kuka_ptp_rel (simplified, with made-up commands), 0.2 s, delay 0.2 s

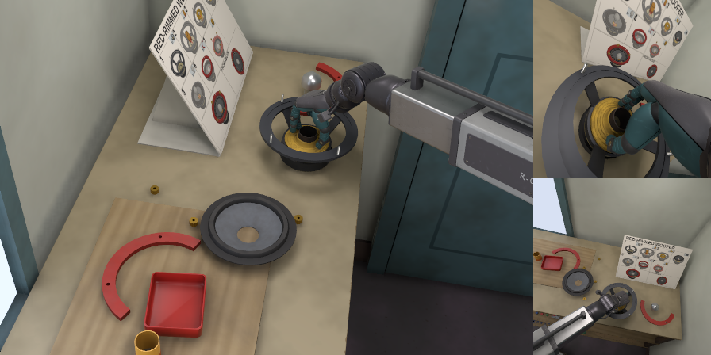R joints 29 79 128 3 -42 -5, 676 -324 65, 0 0 -100, 90 -43 0, 58, tips 15 11 122, 24 84 123, 6 84 123, -8 31 79, -18 32 71. Torso joints 703. Base. Camera 383 818 1059, 23 -68 -70, -92 -37 7

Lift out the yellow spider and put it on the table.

GRIP(39.1)
SET_thumb({thumb_x -0.5, thumb_y 6.2, thumb_z 0.0})
SET_index({index_x 0.0, index_y -6.6, index_z 0.0})
SET_middle({middle_x 0.0, middle_y -3.2, middle_z 0.0})
